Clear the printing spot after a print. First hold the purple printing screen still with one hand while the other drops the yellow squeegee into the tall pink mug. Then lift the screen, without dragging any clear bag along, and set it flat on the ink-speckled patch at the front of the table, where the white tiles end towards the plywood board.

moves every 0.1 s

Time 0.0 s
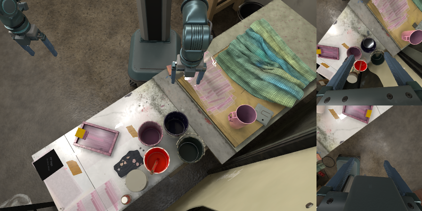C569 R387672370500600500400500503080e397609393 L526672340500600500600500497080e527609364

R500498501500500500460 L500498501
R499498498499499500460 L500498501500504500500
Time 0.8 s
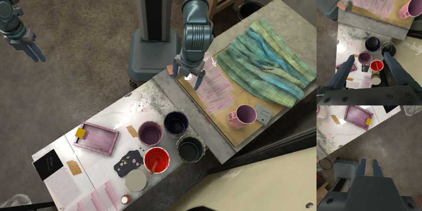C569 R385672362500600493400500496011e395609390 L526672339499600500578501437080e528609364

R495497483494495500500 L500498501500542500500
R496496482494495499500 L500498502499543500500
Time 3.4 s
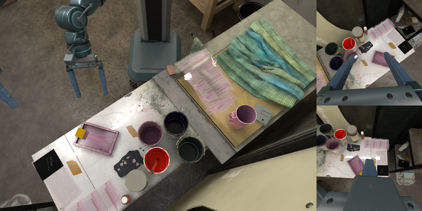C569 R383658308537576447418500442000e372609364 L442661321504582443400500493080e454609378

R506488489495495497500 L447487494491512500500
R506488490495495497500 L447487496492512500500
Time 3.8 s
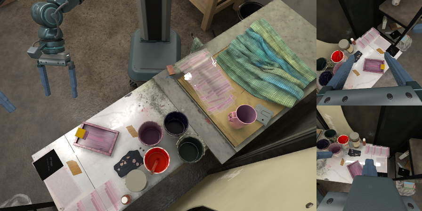C569 R385655304544571446422500437000e369609361 L421657319495575434400500508080e439609380

R505489494496496497500 L446485499492511501500
R505490495497496497500 L449486500492510502500
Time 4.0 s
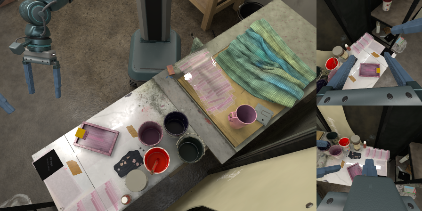C569 R386652302549568445425500434000e368609359 L406654318487570430402501518080e431609381

R504492497498497498500 L455487501493509502500
R503493497498498499500 L464489501495507502500
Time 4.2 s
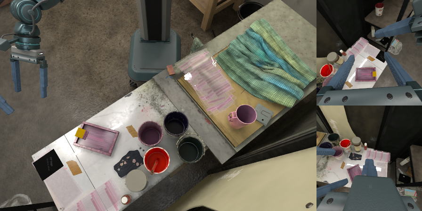C569 R386652301551566445426500432000e367609358 L396652318482567428403500524080e425609382

R503494498498498499500 L475491501496505501500
R503494499 L486493502498503501500
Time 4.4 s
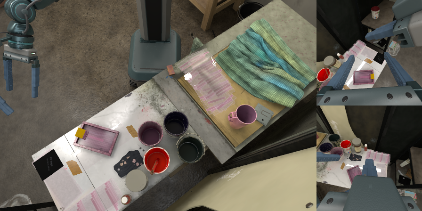C569 R387651300552565445427500431000e366609357 L391650318479565427404501528080e421609383

hold
R501497501500500500500 L501497501
R501497501
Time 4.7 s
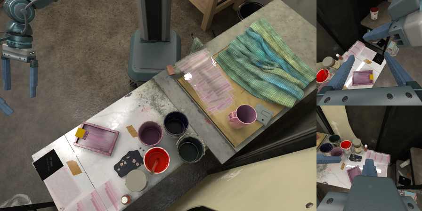C569 R387651300552565445428500431000e366609357 L390650318479565427404500528080e420609383

hold
hold
hold
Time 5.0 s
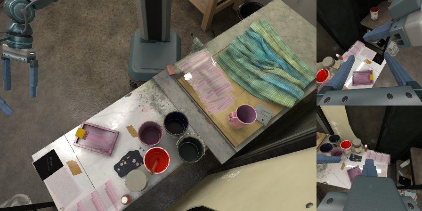C569 R387651300552565445428500431000e366609357 L390650318479565427404500528080e420609383

R501499501 L501499501
R501502501e499505499 L501502501e500505499
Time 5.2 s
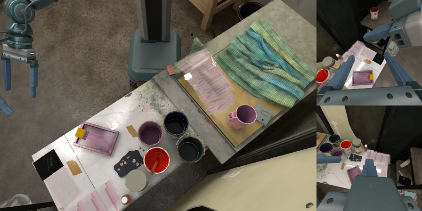C569 R386651300552565445427500431000e366610357 L390651318479565427404500528080e420610383

R502506501e499509499 L501506501e500509499
R502509501e500512499 L501509501e500512500
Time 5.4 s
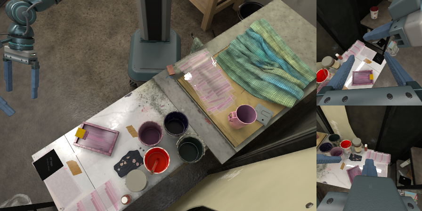C569 R387653300552565445428500431000e366611357 L390652318479565427404500528080e420611383

R501512501e499515499 L501512501e500515500
R501515502e499518499 L501515502e500518500
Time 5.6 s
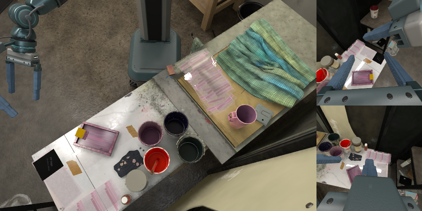C569 R387657300552565445428500431000e366614357 L390656318479565427404500528080e420614383

R501518502e500520499 L501518502e500520499
R501521501e500521498 L502521501e500521498
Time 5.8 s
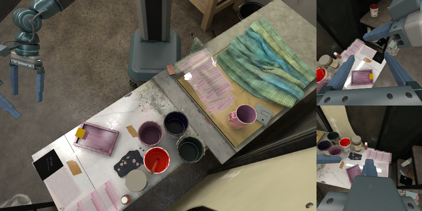C569 R387660300552565445428500431000e366619357 L390660318479565427404500528080e420619383

R501524501e501522496 L502524501e499522496
R502525501e501521496 L501525501e499521496
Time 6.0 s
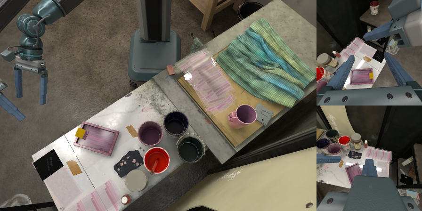C569 R387667300552566446427500431000e366624357 L390667318479566428404500528080e420624382

R502523501e500521497 L501523501e499521497
R501522501e500521498 L501522501e500521498
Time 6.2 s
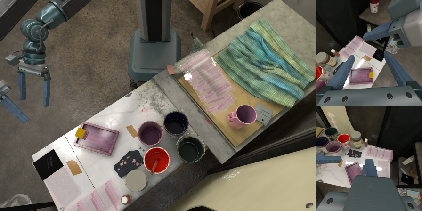C569 R387672300551566446427500431000e367629357 L390672318479566428404500528080e420629382

R501521501e499521499 L501521501e500521499
R501522501e499521498 L501522501e500521499
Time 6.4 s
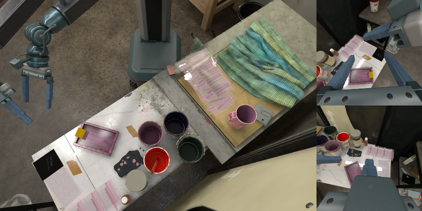C569 R387676300551566446428500431000e367634357 L390676318479566428404500528080e420634382

R501521501e499521498 L501522501e500521499
R501521501e499521499 L501521501e500521499
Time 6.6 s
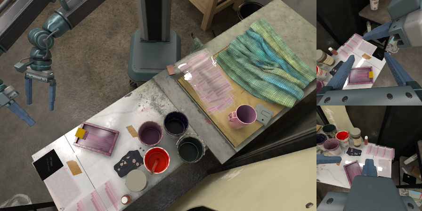C569 R387682300552566446428500431000e367639357 L390682318479566428404500528080e420639382

R501521501e499521499 L502521502e500521499
R501522501e500521498 L502522502e500521499
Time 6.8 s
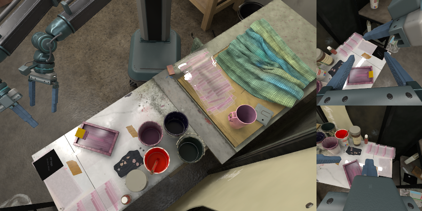C569 R387687300552566446428500431000e367644357 L390687318479566428404500528080e420644382

R501522501e500521498 L501522501e499521498
R502522501e500521498 L501522500e499521498
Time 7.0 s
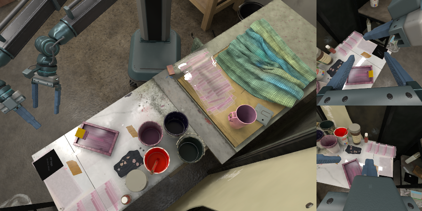C569 R387692300551566446427500431000e367649357 L390692318479566428404500528080e420649382

R502522501e500521498 L501522501e499521498
R501522501e500521498 L501523501e500521498
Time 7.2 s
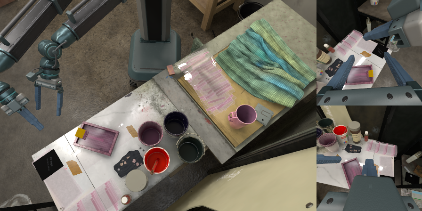C569 R387697300551566446427500431000e367654357 L390697318479566428404500528080e420654382

R501521501e499521499 L501521501e500521499
R501521501e499521499 L501521501e500521499
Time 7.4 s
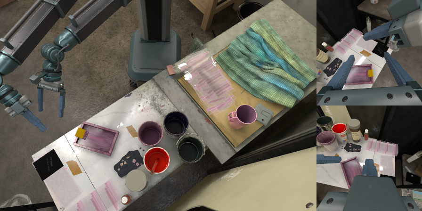C569 R387701300552566446428500431000e367659357 L390701318479566428404500528080e420659382

R501522501e499521499 L501522501e500521499
R501522501e500521498 L501522501e499521499
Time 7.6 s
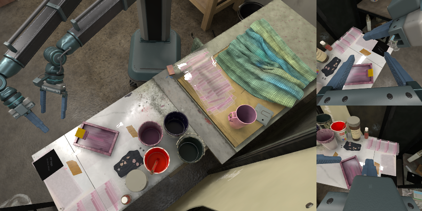C569 R387707300551566446427500431000e367664357 L390707318479566428404500528080e420664382

R501522501e500521498 L501522501e500521499
R501522501e500521498 L501522501e500521499
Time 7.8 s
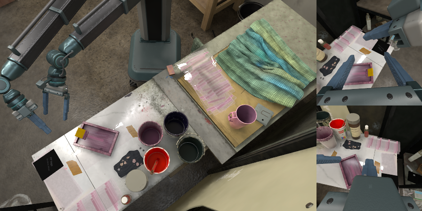C569 R387712300551566446427500431000e367669357 L390712318479566428404500528080e420669382

R501522501e500521498 L501522501e500521499
R501522501e499521499 L501522501e500521499
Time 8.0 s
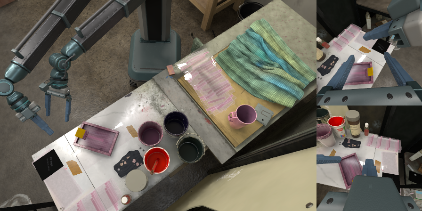C569 R387717300551566446427500431000e367674356 L390717318479566428404500528080e420674382

R501521501e499521499 L501521501e500521499
R501522501e499521499 L501522501e500521499
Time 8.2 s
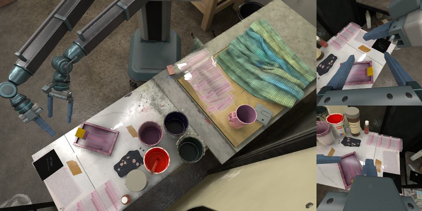C569 R387722300552566446428500431000e367679356 L390722318479566428404500528080e420679382

R501523501e500521498 L501523501e500521499
R501522501e500521498 L501523501e500521499
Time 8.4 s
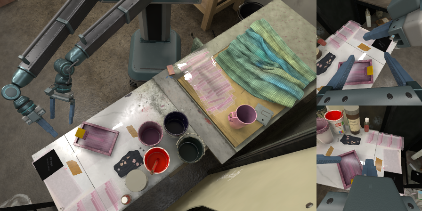C569 R387728300551567446427500431000e367684356 L390727318479566428404500528080e420684382

R501522501e499521499 L501522501e500521499
R501521501e499521499 L501521501e500521500
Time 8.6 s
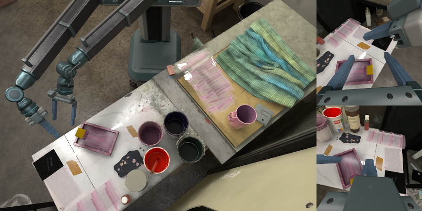C569 R387732300551566446428500431000e367689356 L390732318479566428404500528080e420689382

R501522501e499521499 L501522501e500521499
R501521501e499521499 L501521501e500521499
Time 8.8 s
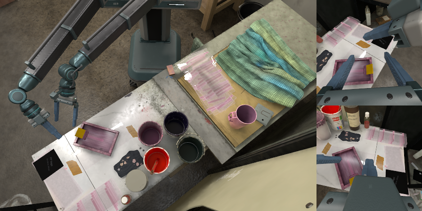C569 R387736300551566446428500431000e367694357 L390736318479566428404500528080e420694382

R501521501e499521499 L501521501e500521499
R500520501e499521499 L501521501e500521500
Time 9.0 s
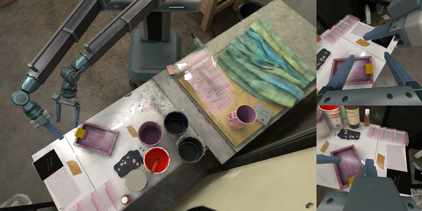C569 R387742300552566446428500431000e367699357 L390742318479566428404500528080e420699382

R500518501e498521499 L501518501e500521500
R501515501e498521500 L501515501e501521502
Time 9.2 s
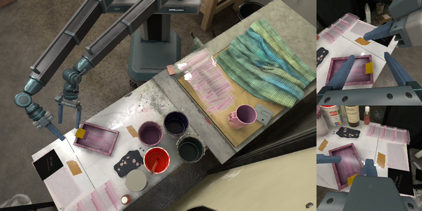C569 R387747300552565445428500431000e366704357 L391746318479565427404500528080e420704382

R501511501e499515499 L501511501e500515501
R501507501e499510499 L500507501e500510500
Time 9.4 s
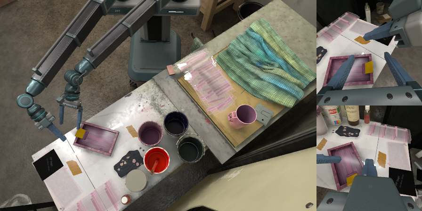C569 R387749300552565445428500431000e366708357 L390749318479565427404500528080e420708383

R501503501e499506499 L500503501e500506499
R501500501e499503499 L501500501e500503499
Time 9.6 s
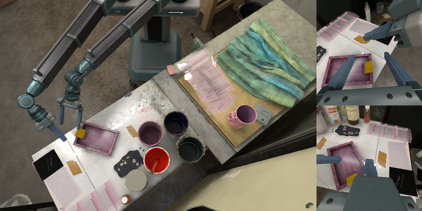C569 R387751300552565445428500431000e366709357 L390750318479565427404500528080e420709383

hold
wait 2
R501500500e499503498 L501500500e500503499
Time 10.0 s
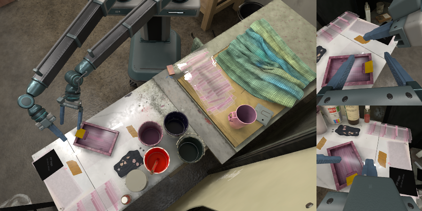C569 R387751300552565445428500431000e366709357 L390750318479565427404500528080e420709383

R501507500e499510498 L501507500e500510499
R501515501e499517499 L501515501e500517499
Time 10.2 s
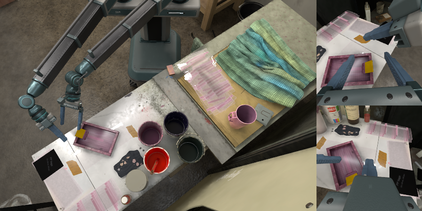C569 R387752300552565445428500431000e366711357 L390752318479565427404500528080e420711383

R501521501e500521498 L501521501e499521498
R501525501e501522497 L500525501e499522497
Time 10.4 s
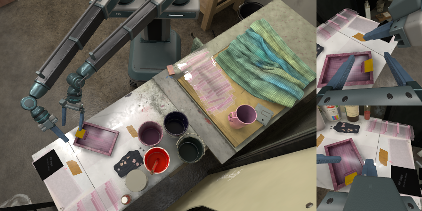C569 R387757300552565445427500431000e366716357 L391757318479565427404500528080e420716383

R501525501e501522497 L500525501e499522496
R501522501e500521498 L501523501e500521498
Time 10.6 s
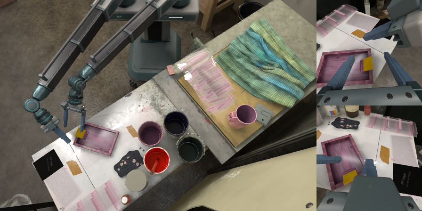C569 R387762300552566446427500431000e367721357 L390761318479566428404500528080e420721382

R501521501e499521498 L501521501e500521499
R500521500e499521498 L501521501e500521499
